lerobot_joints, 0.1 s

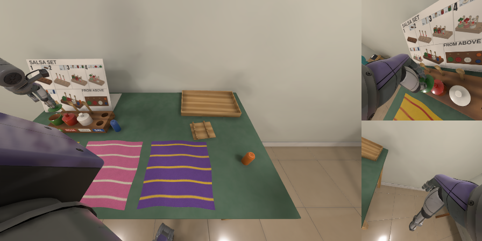R joints 79 90 -41 106 -96 71 -163, 458 -440 313, 0 0 -100, 100 0 0, 96, tips 15 -12 123, 21 106 124, 4 106 125, -13 107 122. L joints 43 117 -69 83 84 -30 68, 231 753 176, 0 -1 -100, -26 -96 1, 7, tips 14 -36 124, 23 -59 125, 6 -57 126, -10 -43 56. Torso joints 469. Base. Head 28 48. Camera 138 37 535, 59 31 -74, 47 -88 0
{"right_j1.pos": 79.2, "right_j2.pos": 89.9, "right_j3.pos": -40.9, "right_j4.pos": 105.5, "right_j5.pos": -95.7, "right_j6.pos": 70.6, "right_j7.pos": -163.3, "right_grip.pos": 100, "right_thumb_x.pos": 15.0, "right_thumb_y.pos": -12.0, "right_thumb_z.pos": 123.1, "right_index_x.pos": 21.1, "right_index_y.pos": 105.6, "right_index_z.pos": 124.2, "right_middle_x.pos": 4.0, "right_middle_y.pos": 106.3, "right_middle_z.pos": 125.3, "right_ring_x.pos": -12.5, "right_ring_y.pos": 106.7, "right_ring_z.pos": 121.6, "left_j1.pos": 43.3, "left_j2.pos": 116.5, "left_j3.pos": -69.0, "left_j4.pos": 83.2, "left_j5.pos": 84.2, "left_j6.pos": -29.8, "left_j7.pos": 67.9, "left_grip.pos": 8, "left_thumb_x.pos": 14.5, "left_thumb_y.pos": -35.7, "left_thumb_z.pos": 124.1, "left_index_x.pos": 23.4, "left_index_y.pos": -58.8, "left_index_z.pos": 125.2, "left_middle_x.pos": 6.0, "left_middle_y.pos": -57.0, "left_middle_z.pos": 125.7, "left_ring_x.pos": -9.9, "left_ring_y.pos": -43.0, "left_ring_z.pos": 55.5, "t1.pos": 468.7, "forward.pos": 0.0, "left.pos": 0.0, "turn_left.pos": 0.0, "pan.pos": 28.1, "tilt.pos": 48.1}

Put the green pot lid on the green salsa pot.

{"right_j1.pos": 79.2, "right_j2.pos": 89.8, "right_j3.pos": -40.9, "right_j4.pos": 105.5, "right_j5.pos": -95.7, "right_j6.pos": 70.7, "right_j7.pos": -163.3, "right_grip.pos": 100, "right_thumb_x.pos": 14.9, "right_thumb_y.pos": -12.0, "right_thumb_z.pos": 123.1, "right_index_x.pos": 21.1, "right_index_y.pos": 105.6, "right_index_z.pos": 124.3, "right_middle_x.pos": 3.9, "right_middle_y.pos": 106.3, "right_middle_z.pos": 125.3, "right_ring_x.pos": -12.6, "right_ring_y.pos": 106.7, "right_ring_z.pos": 121.6, "left_j1.pos": 44.6, "left_j2.pos": 111.3, "left_j3.pos": -71.0, "left_j4.pos": 71.1, "left_j5.pos": 91.4, "left_j6.pos": -30.3, "left_j7.pos": 59.3, "left_grip.pos": 0, "left_thumb_x.pos": 15.5, "left_thumb_y.pos": -45.8, "left_thumb_z.pos": 121.1, "left_index_x.pos": 22.4, "left_index_y.pos": -53.8, "left_index_z.pos": 123.7, "left_middle_x.pos": 5.7, "left_middle_y.pos": -51.8, "left_middle_z.pos": 123.6, "left_ring_x.pos": -9.9, "left_ring_y.pos": -42.6, "left_ring_z.pos": 55.9, "t1.pos": 468.7, "forward.pos": 0.0, "left.pos": -0.1, "turn_left.pos": 0.0, "pan.pos": 28.1, "tilt.pos": 48.0}
